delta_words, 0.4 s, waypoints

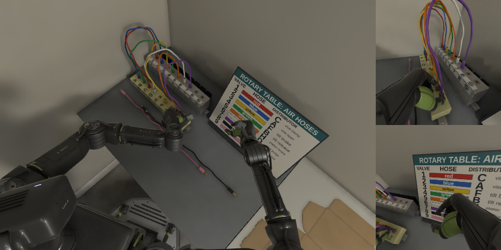R 182 860 383, -54 74 40, 70 14 70, 13, tips 15 28 124, 15 66 125, 6 44 74, -10 41 66, -22 39 60. L -17 951 486, 44 76 47, 68 6 -73, 5, tips 15 -33 125, 16 -62 125, 6 -43 74, -10 -40 65, -21 -38 59. Base. Camera 1034, 1 91 42, 100 -1 0

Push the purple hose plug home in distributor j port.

R right 0t500500500i500500500m500500500r500500500l500500499 L right 1 up 2 away 3 tipaway 0 close 5t499499500i501508500m500500501r500500501l500500500 B500500500
